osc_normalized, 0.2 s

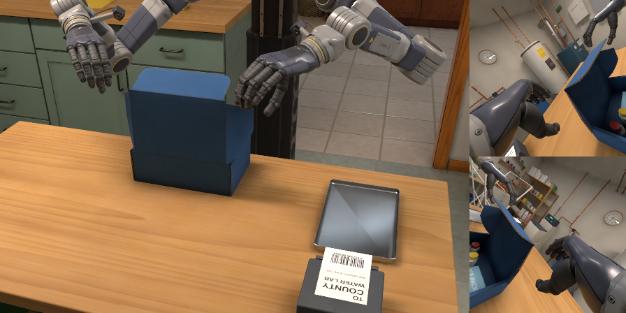R 592 -209 224, 37 35 -86, 66 56 51, 58, tips 15 10 124, 21 83 125, 4 83 125, -13 84 122, -28 86 109. L 608 131 226, 35 -35 -87, -65 57 -50, 58, tips 15 -10 124, 21 -83 125, 4 -83 125, -13 -84 122, -27 -86 109. Base. Camera 1502 367 644, -83 -26 -50, -29 96 -1

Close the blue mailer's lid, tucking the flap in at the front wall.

[0.026, 0.002, 0.011, -0.012, 0.011, 0.023, -0.21, 0.000, 0.000, 0.000, 0.000, 0.000, 0.000, 0.000, 0.000, 0.000, 0.000, 0.000, 0.000, 0.000, 0.000, 0.000, 0.003, 0.000, -0.002, 0.000, 0.000, 0.000, -0.22, 0.000, 0.000, 0.000, 0.000, 0.000, 0.000, 0.000, 0.000, 0.000, 0.000, 0.000, 0.000, 0.000, 0.000, 0.000, 0.000, 0.000, 0.000]
